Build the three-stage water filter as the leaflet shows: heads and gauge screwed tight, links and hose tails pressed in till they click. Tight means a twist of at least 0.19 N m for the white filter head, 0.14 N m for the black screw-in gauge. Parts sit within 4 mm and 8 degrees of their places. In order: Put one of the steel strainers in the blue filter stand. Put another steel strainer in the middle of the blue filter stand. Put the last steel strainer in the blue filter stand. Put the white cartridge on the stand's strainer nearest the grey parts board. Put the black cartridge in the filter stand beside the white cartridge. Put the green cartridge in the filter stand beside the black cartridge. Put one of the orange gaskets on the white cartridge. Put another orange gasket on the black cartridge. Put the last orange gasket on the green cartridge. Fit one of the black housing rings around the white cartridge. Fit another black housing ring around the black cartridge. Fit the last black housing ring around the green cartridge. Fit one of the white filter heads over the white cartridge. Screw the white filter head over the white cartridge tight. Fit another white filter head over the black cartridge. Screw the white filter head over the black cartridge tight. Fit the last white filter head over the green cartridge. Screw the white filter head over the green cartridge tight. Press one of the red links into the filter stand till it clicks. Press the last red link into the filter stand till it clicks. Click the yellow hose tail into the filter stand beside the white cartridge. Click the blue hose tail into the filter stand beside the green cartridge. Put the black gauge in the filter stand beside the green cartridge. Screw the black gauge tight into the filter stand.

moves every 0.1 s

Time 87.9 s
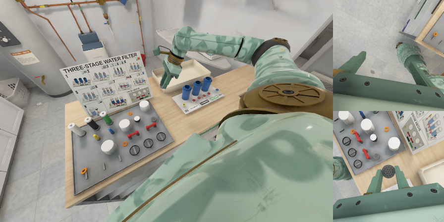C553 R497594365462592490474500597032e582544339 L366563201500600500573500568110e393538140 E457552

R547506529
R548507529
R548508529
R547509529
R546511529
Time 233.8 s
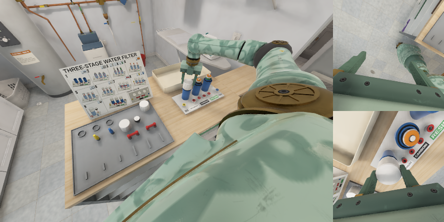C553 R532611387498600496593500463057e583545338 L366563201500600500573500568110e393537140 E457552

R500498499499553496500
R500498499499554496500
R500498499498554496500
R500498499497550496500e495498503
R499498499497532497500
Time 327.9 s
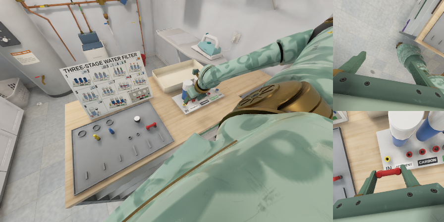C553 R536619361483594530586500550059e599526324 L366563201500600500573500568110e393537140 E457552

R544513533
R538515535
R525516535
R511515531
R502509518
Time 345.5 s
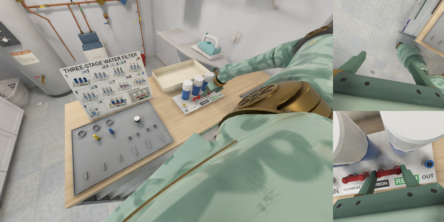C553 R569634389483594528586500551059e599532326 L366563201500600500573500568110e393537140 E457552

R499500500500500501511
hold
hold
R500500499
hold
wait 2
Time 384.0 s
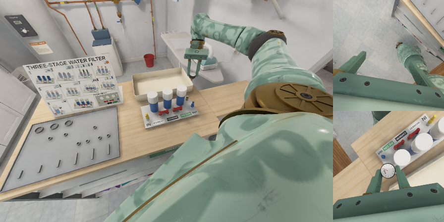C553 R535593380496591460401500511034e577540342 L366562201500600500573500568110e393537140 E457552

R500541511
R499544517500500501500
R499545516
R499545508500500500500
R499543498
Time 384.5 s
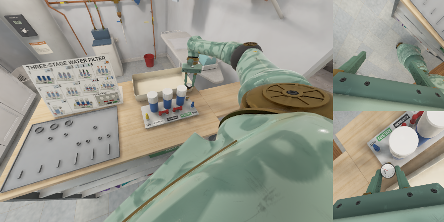C553 R534614386495591458401500511034e568549345 L366562200500600500573500568110e393537140 E457552

R498533489
R498522485
R500510489
R500503495
hold
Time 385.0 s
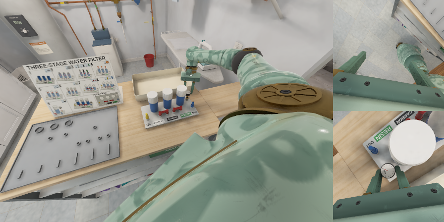C553 R534625381496591459401500511034e570552344 L366562201500600500573500568110e393537140 E457552

hold
R502503502498499500500
R503506503496499500500
R502508502
R500508501
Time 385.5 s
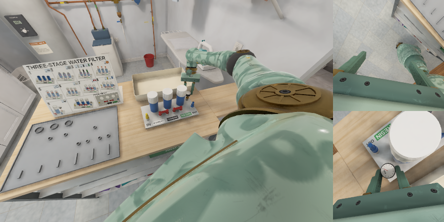C553 R535628382496589455400500510034e566554344 L366562200500600500573500568110e393537140 E457552

R500508500
R500507499
R500504500
R500503500
hold
hold
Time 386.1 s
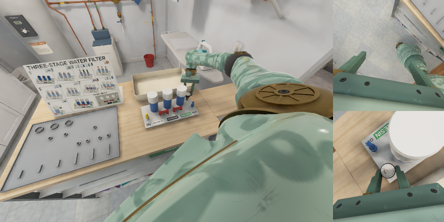C553 R535630382496589455400500510034e565556345 L366563201500600500573500568110e393537140 E457552

R500503500500500501510
hold
hold
hold
R500498499502501500500e503494501
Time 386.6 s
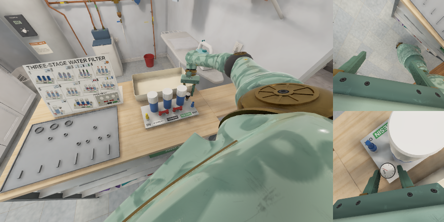C553 R534630382495589455400500510044e565556345 L366562200500600500573500568110e393537140 E457552

R499498499504500499500
R499498500504500500500
R500500500502500500500
hold
hold
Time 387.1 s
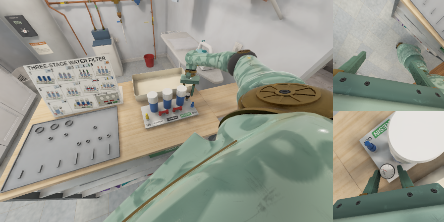C553 R534631382496591459401500510044e567554344 L366563201500600500573500568110e393537140 E457552

hold
R501498500
R502497501500500500460
R501497501500500500460
R500498501500500500465
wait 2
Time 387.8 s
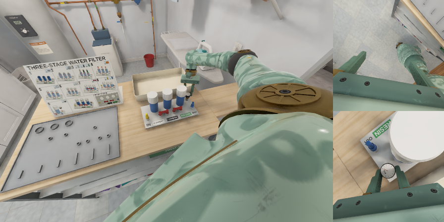C553 R534630382496591459400500510034e567554344 L366563201500600500573500568110e393537140 E457552

hold
hold
hold
R501499500500515500500
R501499500500532500500
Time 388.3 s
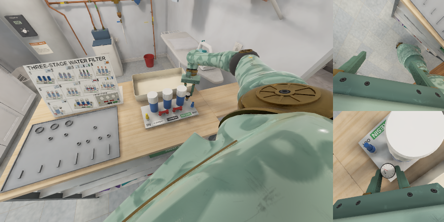C553 R535630382490591460403500524034e568554344 L366563201500600500573500568110e393537140 E457552

R501499500500546500500
R501499500500555500500
R501498500500560500500
R501498500500561501500
R501498500499561501500
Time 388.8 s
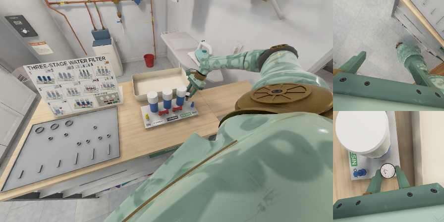C553 R535630382462592488470500595034e587547335 L366563201500600500573500568110e393537140 E457552

R501498500499559501500
R500498499499546501500
R500498499500531501510
R500500499500516501508
hold
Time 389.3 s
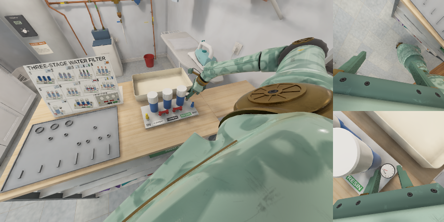C553 R535630382461591513531500595042e596540329 L366563201500600500573500568110e393537140 E457552

hold
R500499499500497500500
R500500500500485500500
R500500501500470499500
R500501501500455499500
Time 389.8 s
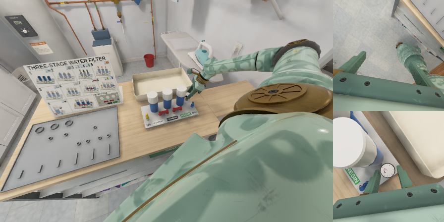C553 R535630382460591500501500600042e594542331 L366563201500600500573500568110e393537140 E457552

R500501501500445500500
R499500501500440500500e466519522
R499500500500439500500
R499500500501439500500
R500502500501442500500
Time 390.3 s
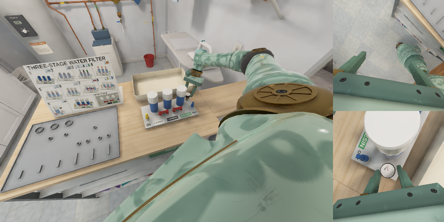C553 R535630382480591464412499548042e577551341 L366563201500600500573500568110e393537140 E457552

R500501500501454499500
R500500500500469499460
R501500500500484499460
R500500500500495500465
R500500500501499500500
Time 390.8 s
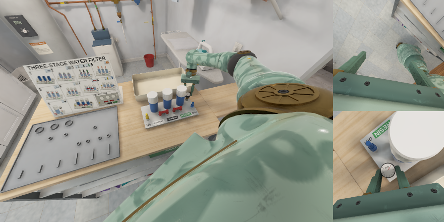C553 R534630382495591459401500511034e567555344 L366563201500600500573500568110e393537140 E457552

R500500500501502500500
R501500500500514500500
R501500500500530500500
R501500500500545499500
R501499500500555499500e537483486
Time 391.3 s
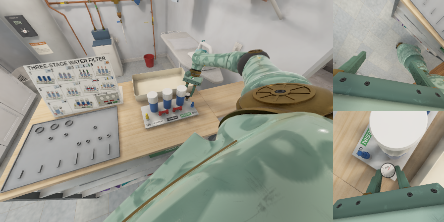C553 R535630382477591467418500557034e575553342 L366563201500600500573500568110e393537140 E457552

R501499500499560500500
R501499500499561500500
R500498500499560500500
R500498500498558500500
R500498500498546501500
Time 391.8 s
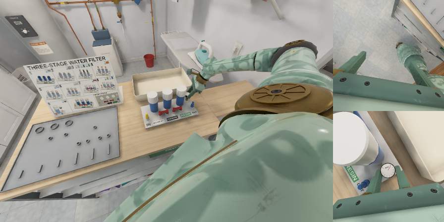C553 R535630382460592506511499599034e593542331 L366563201500600500573500568110e393537140 E457552

R499497500498531501510
R499497500499515501508
R500499499499505501500
hold
R500500499499497500500
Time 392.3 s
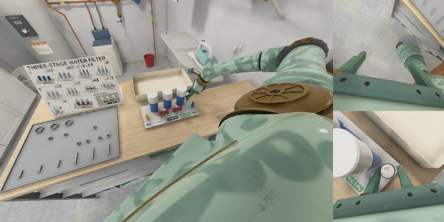C553 R535630382461591513531500595042e596540329 L366563201500600500573500568110e393537140 E457552

R500500500500484500500
R500500501500470500500
R501501501500455500500
R500501500500445500500
R499500500501440500500
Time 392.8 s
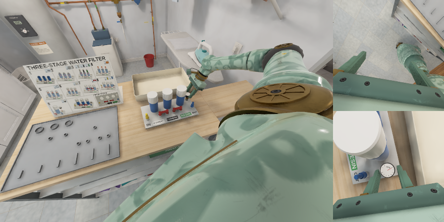C553 R535630382462591483460500592042e589545334 L366563201500600500573500568110e393537140 E457552

R499501500501439500500e460519524
R500501500500439499500
R499500501501442499500
R500501500501454499500
R501500500501469499460
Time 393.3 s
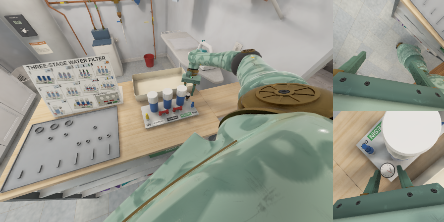C553 R535630382491591460402499519042e570553343 L366563201500600500573500568110e393537140 E457552

R501500500500484499460
R500500500500494500465
hold
R500500500500503499500
R501500500500516499500
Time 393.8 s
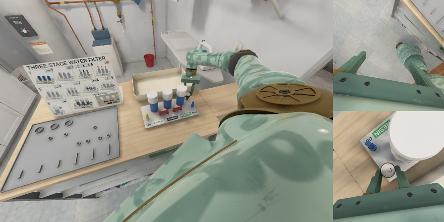C553 R534630382494591459401500513034e567554344 L366563201500600500573500568110e393537140 E457552

R501500500500530500500
R501500500500545499500
R501500500500555499500
R501499500499560500500
R501499500499561500500
